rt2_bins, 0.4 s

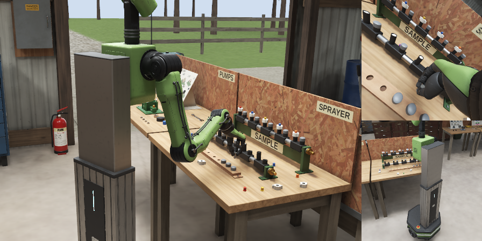R 467 -250 76, 0 0 -100, 94 -33 0, 2, tips 15 38 124, 23 53 125, 6 58 124, -10 42 58. Base. Camera -1108 -1278 743, 73 63 -27, 66 -75 2

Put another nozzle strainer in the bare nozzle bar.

0 136 106 144 128 128 103 255 128 128 128 128 128 128 128 128 128 128 128 128 128 128 128
